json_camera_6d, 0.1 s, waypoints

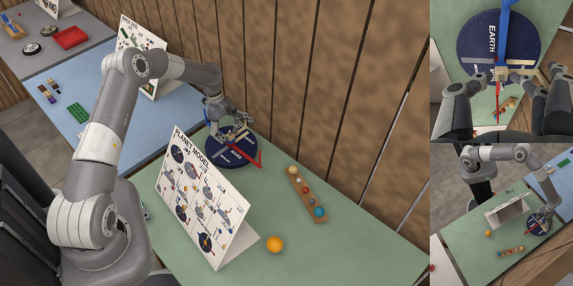R 59 -40 1399, 30 72 62, 72 -60 34, 35, tips 0 -30 175, 30 101 174, 0 28 178, -30 100 174. Base. Camera 1881, -9 -66 -75
{"arm": {"position": [0.059, -0.040, 1.399], "rotation": [-0.619, -0.350, 0.703, 0.725, -0.599, 0.340], "gripper": 0.035, "thumb": [0.000, -0.030, 0.175], "index": [0.030, 0.101, 0.174], "middle": [0.000, 0.028, 0.178], "ring": [-0.030, 0.100, 0.174]}, "base": [0.000, 0.000, 0.000]}

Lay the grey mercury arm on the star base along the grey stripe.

{"arm": {"position": [0.059, -0.040, 1.399], "rotation": [-0.625, -0.340, 0.703, 0.719, -0.602, 0.348], "gripper": 0.039, "thumb": [0.000, -0.033, 0.175], "index": [0.030, 0.118, 0.163], "middle": [0.000, 0.030, 0.177], "ring": [-0.030, 0.118, 0.162]}, "base": [0.000, 0.000, 0.001]}
